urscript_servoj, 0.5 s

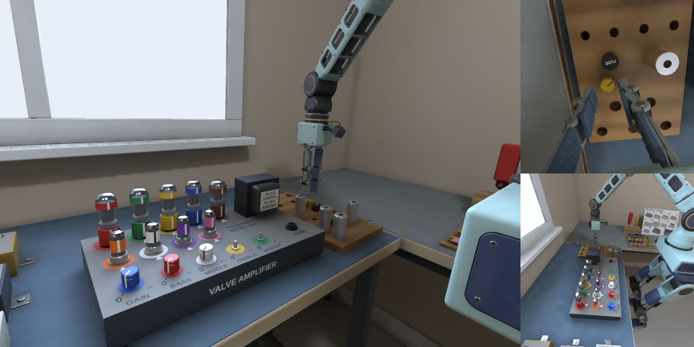R joints 28 49 10 88 -10 43 -25, 549 -196 79, 0 1 -100, -19 98 1, 33. Torso joints 388. Base. Camera 51 382 297, 76 -60 -24, -61 -79 5
servoj([0.4846, 0.8622, 0.1737, 1.5418, -0.1797, 0.7588, -0.4340])
rq_move(195)
set_torso([0.388])
set_base([0.000, 0.000, 0.0000])

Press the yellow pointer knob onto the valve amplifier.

servoj([0.4789, 0.8687, 0.1700, 1.5478, -0.1826, 0.7401, -0.4277])
set_base([0.000, 0.000, -0.0003])
